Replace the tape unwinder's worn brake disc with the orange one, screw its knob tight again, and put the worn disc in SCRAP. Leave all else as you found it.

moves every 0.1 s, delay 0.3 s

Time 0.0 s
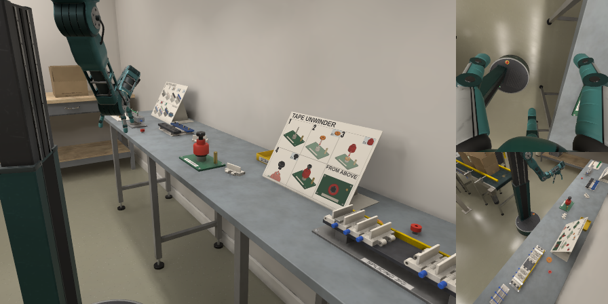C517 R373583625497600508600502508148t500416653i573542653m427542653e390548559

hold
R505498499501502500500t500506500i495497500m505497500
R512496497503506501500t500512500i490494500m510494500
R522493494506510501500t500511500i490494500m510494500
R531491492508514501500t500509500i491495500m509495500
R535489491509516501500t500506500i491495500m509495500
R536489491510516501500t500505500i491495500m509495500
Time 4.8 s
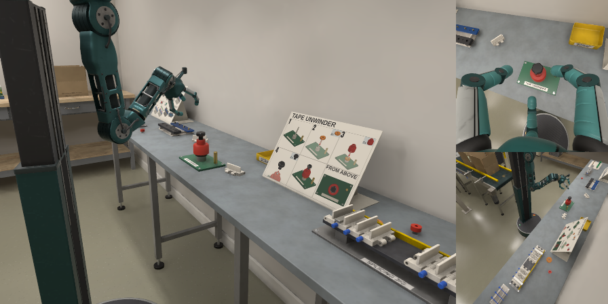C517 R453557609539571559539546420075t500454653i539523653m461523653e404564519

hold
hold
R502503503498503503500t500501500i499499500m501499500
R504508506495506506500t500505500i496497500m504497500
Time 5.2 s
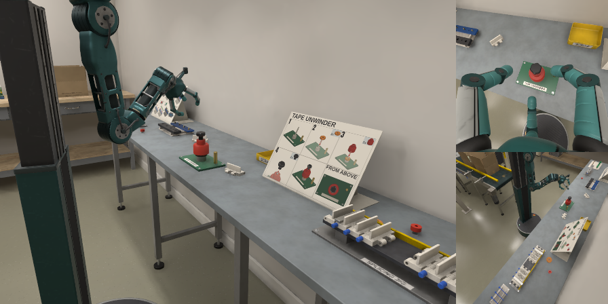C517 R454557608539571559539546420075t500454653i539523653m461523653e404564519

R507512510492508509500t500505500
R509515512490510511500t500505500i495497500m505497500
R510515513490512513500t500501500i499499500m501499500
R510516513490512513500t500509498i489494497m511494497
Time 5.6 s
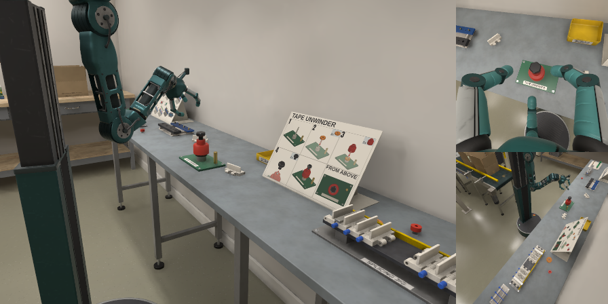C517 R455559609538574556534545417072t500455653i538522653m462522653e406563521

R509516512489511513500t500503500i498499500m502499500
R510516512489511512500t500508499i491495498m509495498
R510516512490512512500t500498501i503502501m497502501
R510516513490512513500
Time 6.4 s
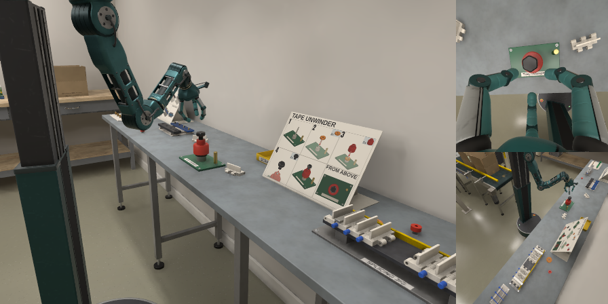C517 R462573618520596520492522403054t500464652i530518652m470518652e419557543

R507526508493511508500
R504533504496510504500
R501530501499507502500
R500521500
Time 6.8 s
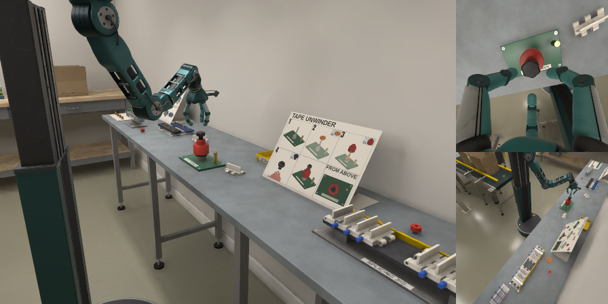C517 R466580623504600504474504403058t500463653i532519652m468519652e426550553

R500511499
hold
hold
hold
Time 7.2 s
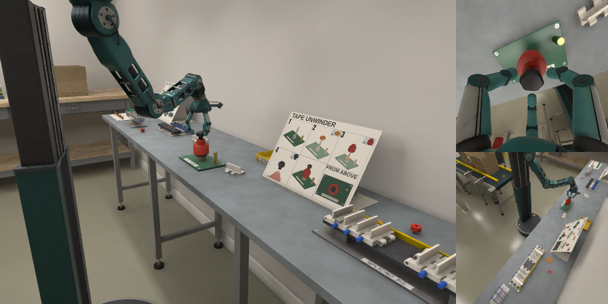C517 R467592624499600500464499407058t500463653i532519652m468519652e426549554

Rt500506500i496497500m504497500
Rt500511500i491495500m509495500
Rt500512500i490494500m510494500
Rt500503499i496498499m504498499
R500500500t500511495i487493494m514492494
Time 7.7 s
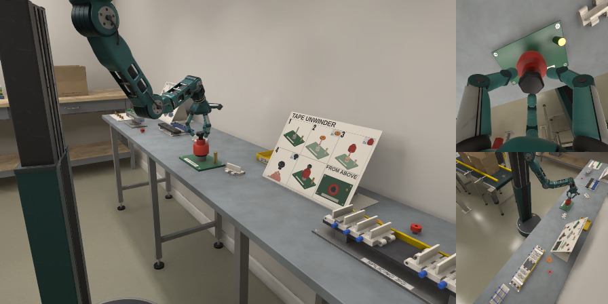C517 R467593624500600500464500407056t500464653i532518652m468518652e426550554

Rt500522489i475486486m526485485
Rt500528486i469482480m533481479
Rm532482480
Rt500526487i471483481
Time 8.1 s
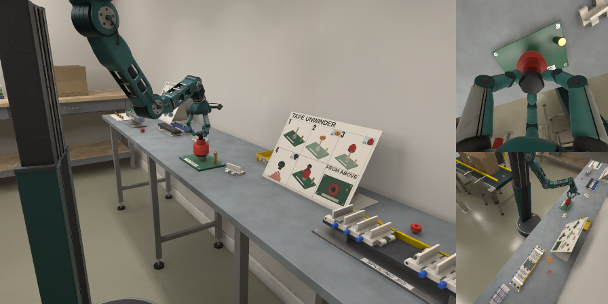C517 R467593624500600500464500407041t500471652i524514652m475515652e426550554

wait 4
R500497499
hold
hold
R500497500500495499500
R500497500500489499500
R500497500501481500500
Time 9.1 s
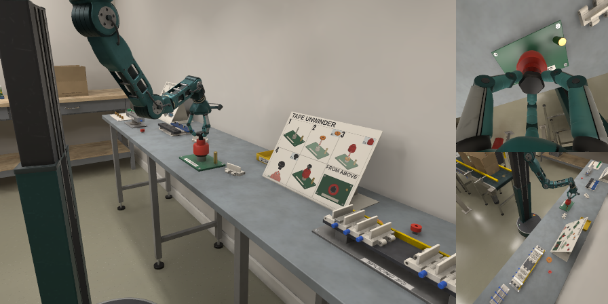C517 R467593624499600500464500407038t500473651i523513651m476514651e426550554

R500497500501473500500
R500497500500464500500
R500497500500456500500
R500497500500452500500
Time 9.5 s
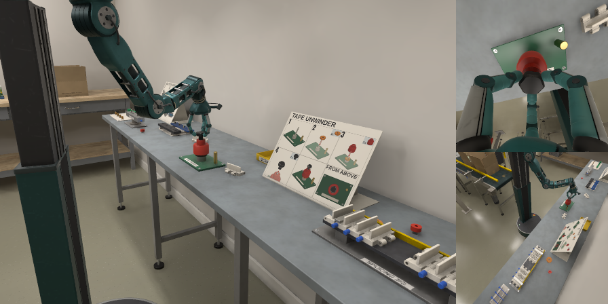C517 R467593624500600500478500402038t500473651i523513651m476514651e427549554

R501497500500451500500
R501497500500452500500
R501497500501452500500
R501497500500451500500
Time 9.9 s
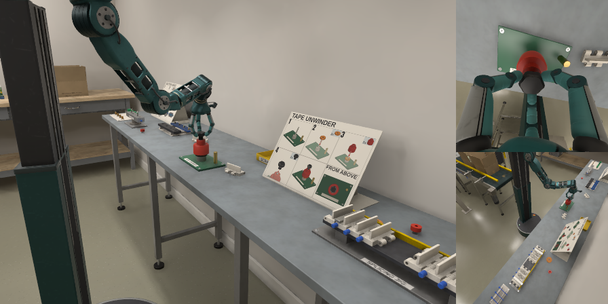C517 R467593624500600500535500406038t500472651i523513651m476514651e433545556

R501497500500452500500
R501497501500455500500i471483482m531481480
R501497501500459500500i471483482m531481480
R500497500500469500500m531481480
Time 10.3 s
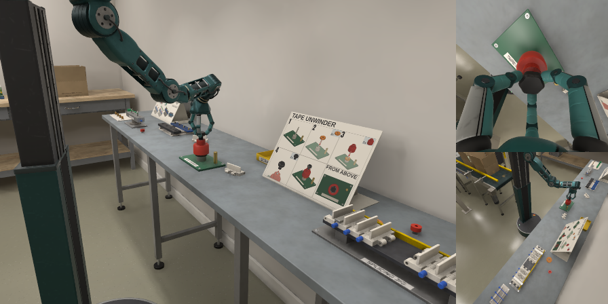C517 R467593625500600500587500450038t500472651i523513651m476514651e441535564

R500497500500484499500m531481480
Rm531481480
Rm531480480
R501497500500500500500m531480480
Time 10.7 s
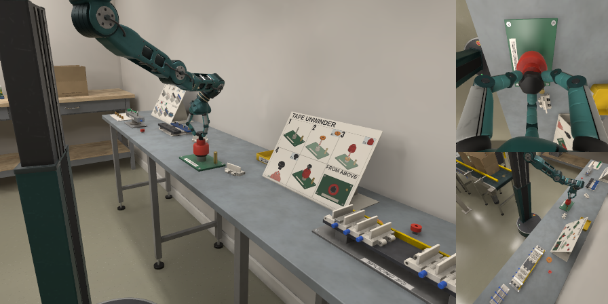C517 R467593625500600500600500504038t500472651i523513651m476514651e446519574

Rm531480480
Rm531480480
Rm531480480
Rt500514495i484491493m517489492
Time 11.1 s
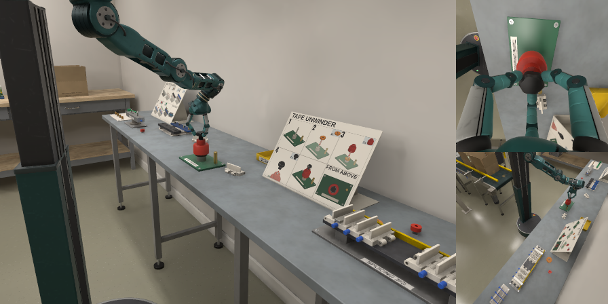C517 R467593625500600500600500508038t500472651i523513651m476514651e446518575

R500497500500501500500t500501500i499500500m501500500
R500497499500502500500t500499500i501500500m499500500
R500498499500502500500t500499500i501501500m499501500
R500499499500503500500t500499499
R499500499500505500500
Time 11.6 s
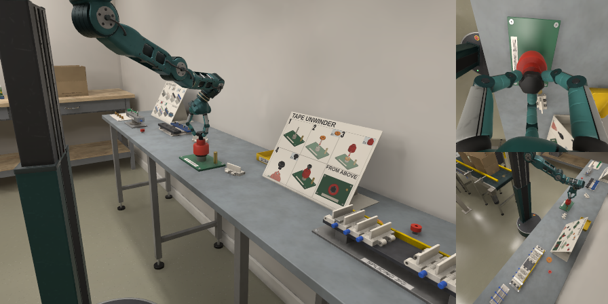C517 R467593625500600500600500508040t500471652i524514651m475514652e446518575

R500501499500517500500i500500499m500500499
R500501499500534500500
R500501499500548500500
R499500499500553500500
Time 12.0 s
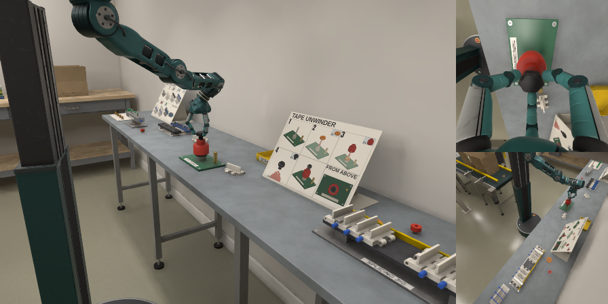C517 R467592625500600500600500503044t500469652i525514652m473515652e445521574

R499500499500555500500
R499501499500555500500
R499501500500555500500
R499500500500555500500
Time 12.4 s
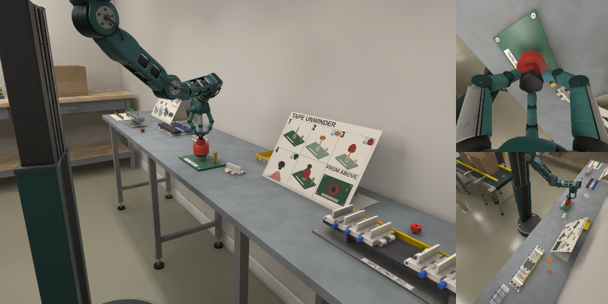C517 R467592625501600500585499447044t500469651i525514651m473516651e440535564

R499500500501555500500
R499500500501555499500
R500500500500546499500
R500500500500525499500
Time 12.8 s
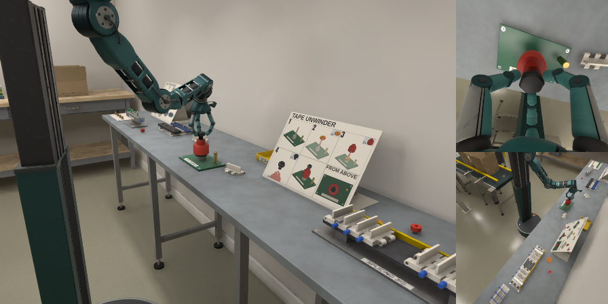C517 R467592624500600499522499403044t500469651i525515651m473515651e432546556

hold
Ri499500500
hold
R499500500
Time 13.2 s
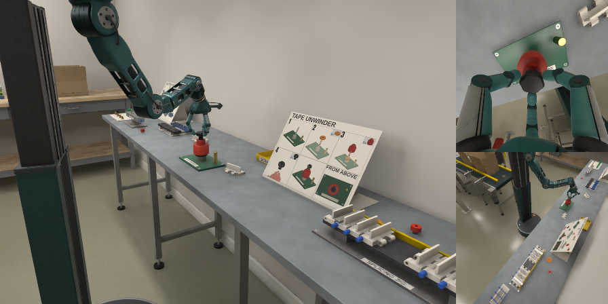C517 R467592624500600501463501407044t500469651i526515651m473515651e426550554

hold
R498501500
R499502500i499499500
hold
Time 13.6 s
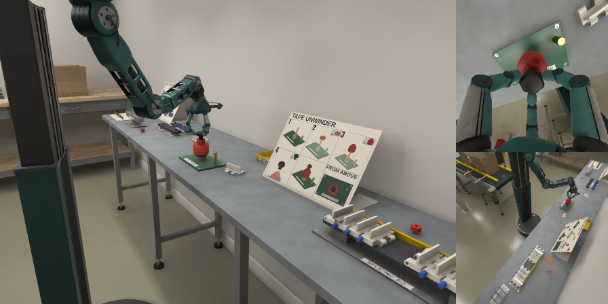C517 R467592624501600500463501407045t500469651i526515651m473516651e425550554

hold
Ri498499500
Rt500500501i502501501m499500501
Rt500502501m502499501
R500500500500499501500t500503501
R500500500500496500500t500504501m503498501
R500499500500492500500t500499500m504498500
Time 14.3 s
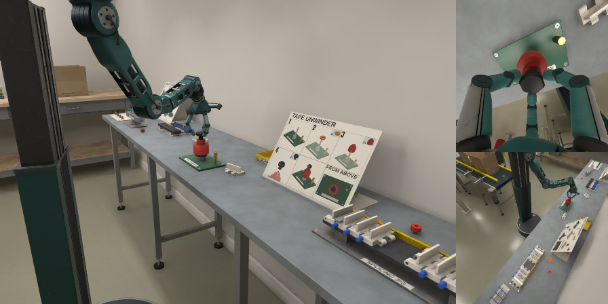C517 R467593624501600500463500407045t500469652i527515652m473516652e425550554

R500499499499475500500t500499500m504498500
R500500499499457500500t500506498i495497499m505497498
R501499500500447500500t500513496i488493496m511494495
R501499500501444501500t500517493i482489492m517490491
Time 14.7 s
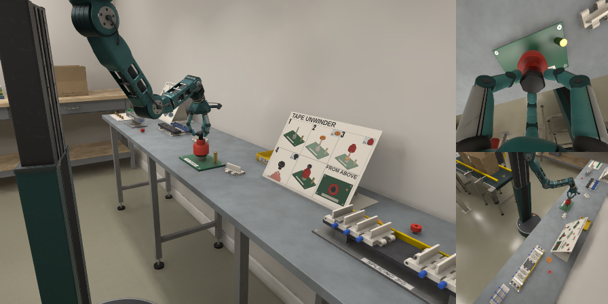C517 R466592625500600500471500404044t500470653i528516652m476514653e426550554

R501499500501443501500t500516494
R501498501500443501500
R501498501500444500500
R501498502500445500500
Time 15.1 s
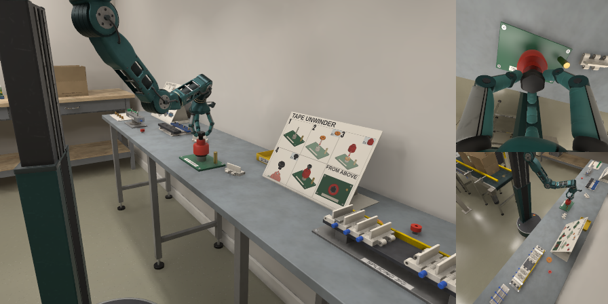C517 R466593624500600500543499410039t500472652i526515652m477513652e432546556

R501497502500449501500
R501497502500454501500
R500497502500462500500
R499497502500477500500
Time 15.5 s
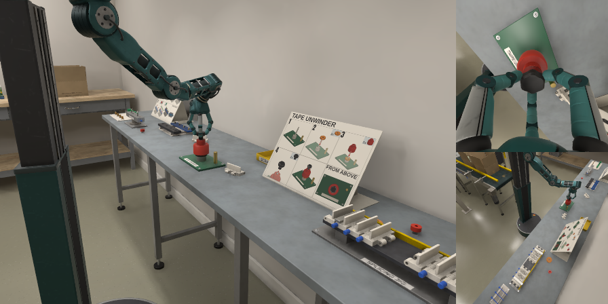C517 R467593624501600500594499467039t500473652i526515651m477513652e441534565

hold
hold
R499498502500501499500t500513495i485492494m515492493
R499500502500502499500t500506498i493496498m507496497
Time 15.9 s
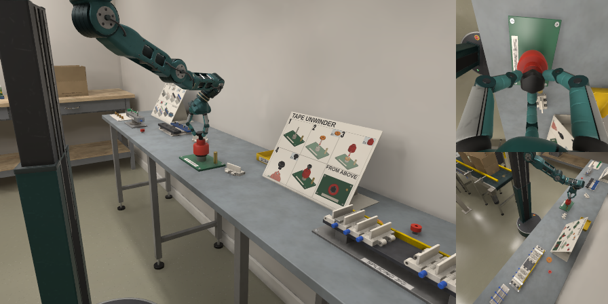C517 R467593624500600500600500510039t500473652i526515651m477513652e445520574

R499500502500504500500t500499500i501500500m499500500
R499500502500509500500
R500500502500525500500t500498500i501501500m499501500
R500500501500541500500t500498500i502501500m499500500
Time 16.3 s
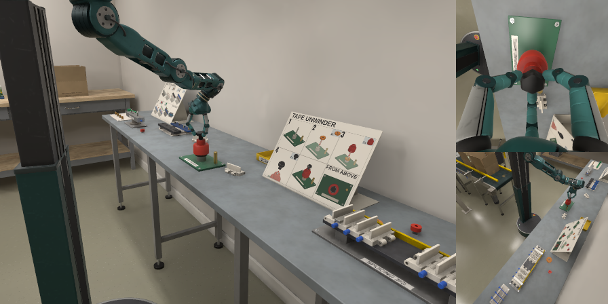C517 R467593624500600500600500508040t500472652i526515652m476514652e445519574

R499500499500551500500t500498500
R499500499500555500500i501500500m500500499
R499500499500556500500i499499500
R500500500500556500500
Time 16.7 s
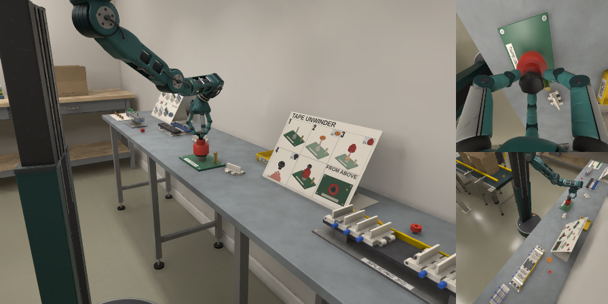C517 R467592625500600500595500468046t500469653i528516652m473516652e443528569

R500501500500556499500t500499500m499501500
R500501500500556499500i501500501
R499500500500556500500t500499500
R499500500501555500500t500499500m499501501
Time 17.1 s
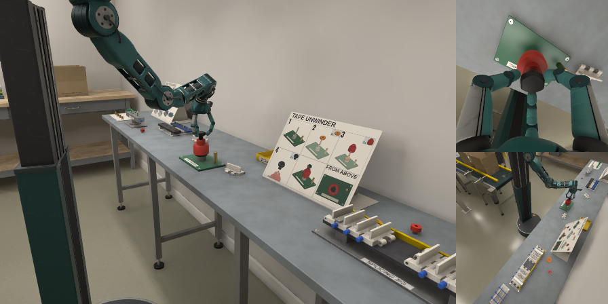C517 R467592625500600499544500410046t500469653i527516652m473515652e435543559

R499500500501538499500
R499500500500517499500
hold
hold
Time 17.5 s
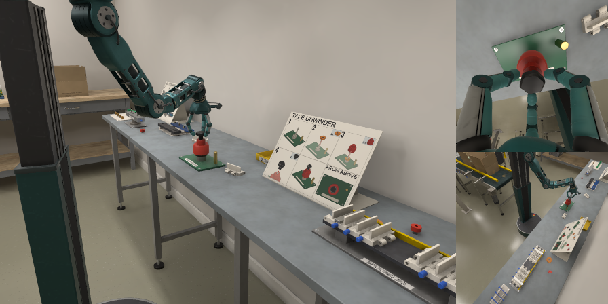C517 R467593624500600500469500405049t500467653i528516653m472516652e427549554

hold
hold
R500500500500499500500t500505500i496498500m504498500
R500500500500498500500i495497500
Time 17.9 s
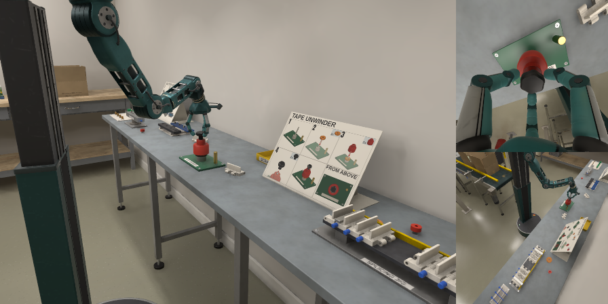C517 R467592625500600500462500408049t500467653i528516653m472516653e425550554

R500500500500496500500t500505500m505497500
R500499500500490500500t500501500i500500499m505497500
R500499499500473500500t500503499i496498498m503498499
R500500499500456500500t500509497i489494496m509495496
R501499500500446501500t500513495i484490494m513493494
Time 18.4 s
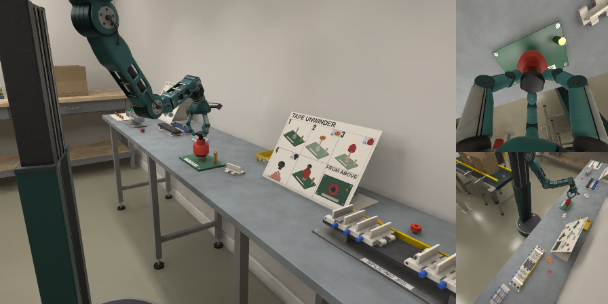C517 R467592624500600500465500406043t500471653i526515653m475515653e425550554

R501499500500444501500t500514495i483490493m514492493
R501499500500444501500t500515494i482489492m516491492
R500498501500444500500t500515494i481489492m517490492
R500498501500444500500
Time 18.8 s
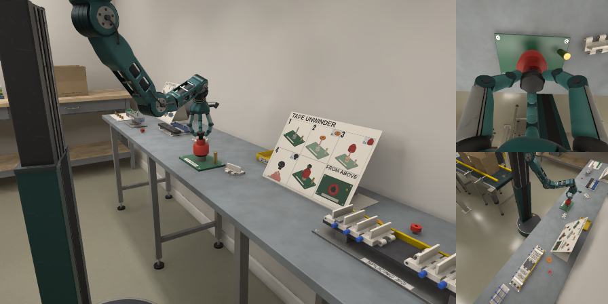C517 R467592624500600499517499401040t500472653i525514652m476514652e431547555

R500498501500445501500
R500498501500449501500
R500498501500454500500
R499497501500464500500
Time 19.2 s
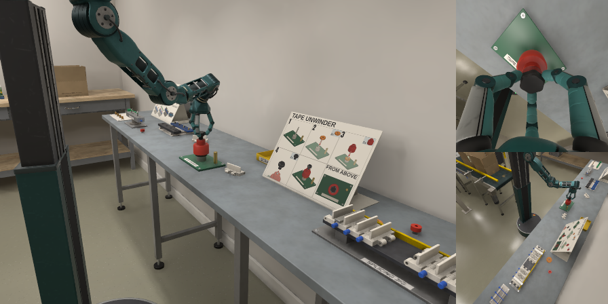C517 R467592624501600500582499443039t500472652i525514652m477514652e439537563

R499497501500480500500
R499498501500493500500
hold
hold
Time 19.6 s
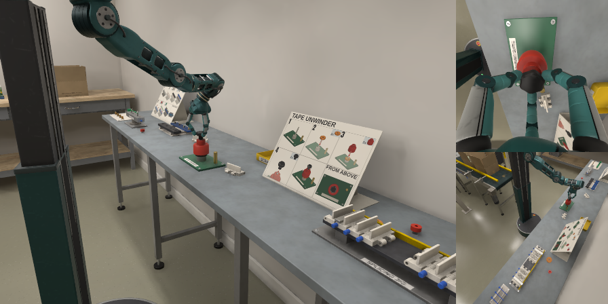C517 R467592624500600500600500504039t500472652i524514652m477514652e445521573

R499499501t500509497i489493496m510494496
R499500501499502499500t500501499i498499499m502499499
R499500501500505499500t500499500i501500500m499500500
R499500501500510500500t500499500i501501500m499501500
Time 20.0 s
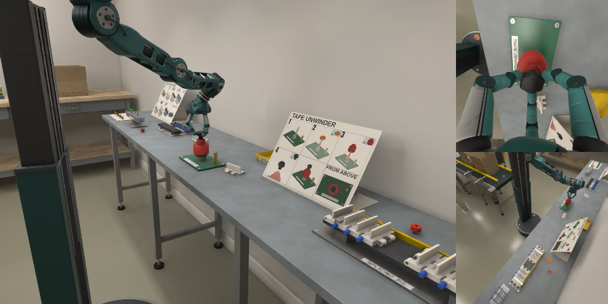C517 R467592624500600500599500510039t500472652i525514652m477514652e446519575

R500501500500526500500t500498500i502501500m499500500
R501501500499543499500t500497500i502501500m499501500
R500501499500553499500t500497500i502501500m499501499
R499500499500556500500
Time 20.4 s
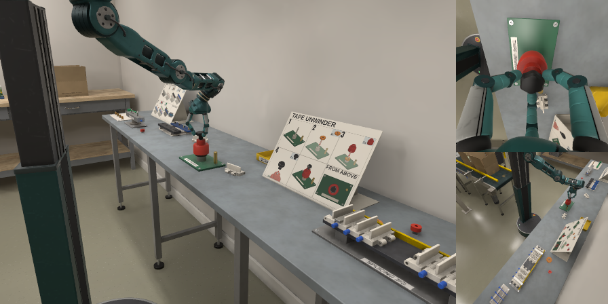C517 R467592624500600500600500504043t500471652i526515653m474515653e445521574

R499501499501556500500
R500500499500556500500
R499500500500556500500
R499500500500556499500m499500501
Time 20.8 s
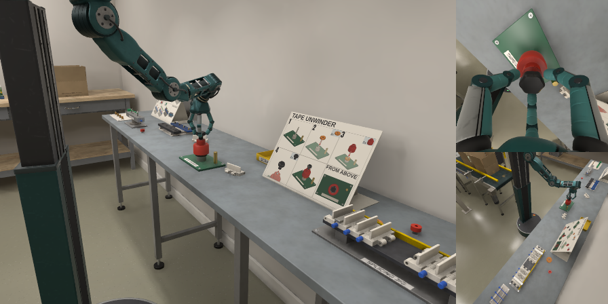C517 R467592624500600499580500440048t500467652i528516653m473516652e439537563

R499501500500556499500
R500500500501554499500
R500500501501536499500
R499500500500515500500
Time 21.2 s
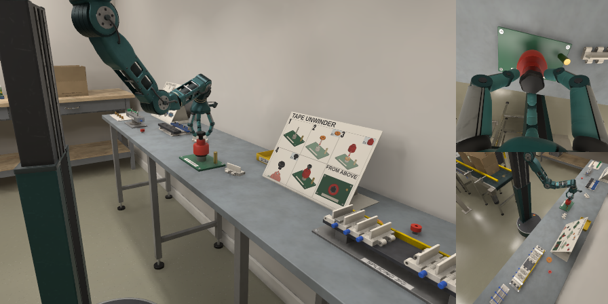C517 R467592624500600499513499401049t500467652i528516653m472516652e430547555

hold
hold
hold
R500500500
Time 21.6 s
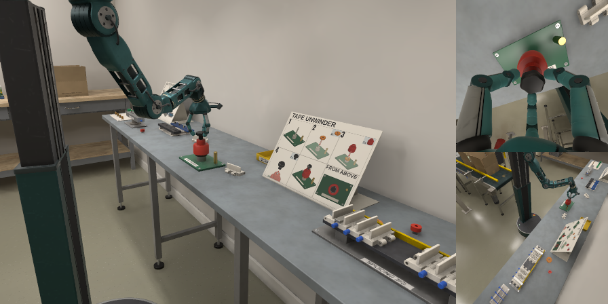C517 R467592624500600500462500407049t500467652i528516653m471517653e425550554

Rt500505500i495497500m505497500
R500500500500499500500
R500500500500497500500t500505500i495497500m505497500
R500500500500494500500t500499500i499500500m505497500
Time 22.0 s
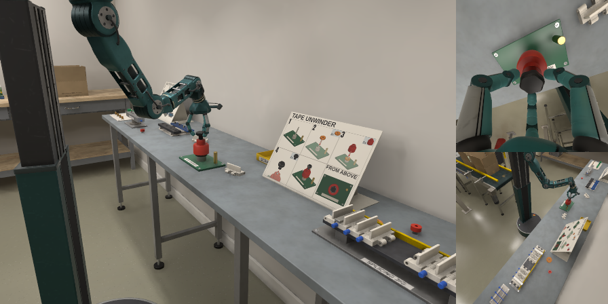C517 R467592624500600500462500407049t500467652i528516653m471516653e425550554

R500499500500484500500t500505498i492496497m507496497
R500500500500466500500t500511496i486492494m513493494
R501499500500451500500t500512496i485491493
R501499500500445500500i485491493m512493494
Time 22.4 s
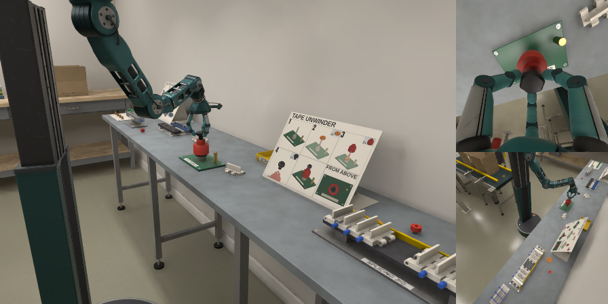C517 R467592624500600500468500405042t500470653i526515653m476514653e426550554

R501499500500444500500t500512495i483490492m514492493
R501498500500444501500t500514495i481489491m516491492
R501498501500444501500i481488491m517490492
R501498501500444501500i481488491
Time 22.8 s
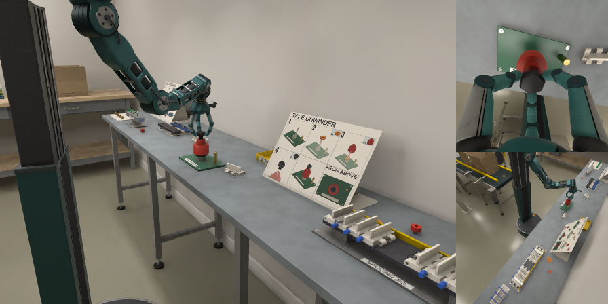C517 R467592624501600499534499406039t500472652i525514653m477513652e431546556

R500497501500446500500i481488491
R500497501500451500500
R500497502500456500500
R499497501500470500500
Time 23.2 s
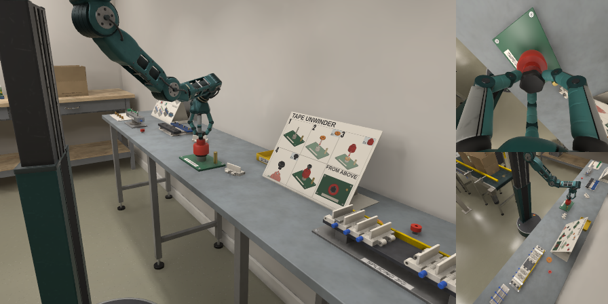C517 R467592624500600500591500458039t500472652i525514652m477513652e440535564

R499497501500486500500
hold
hold
R499499501500501499500t500512496i484490493m515492494
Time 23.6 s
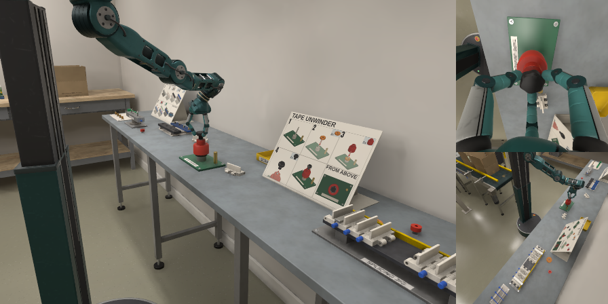C517 R467592624500600500600500509039t500472652i525514652m477513652e445520574

R499500501500502499500t500505499i493496498m506496498
R499500501500505500500t500499500i501500500m499500500
R499500501500510500500t500499500
R500501501500526499500t500498500i501501500m499501500
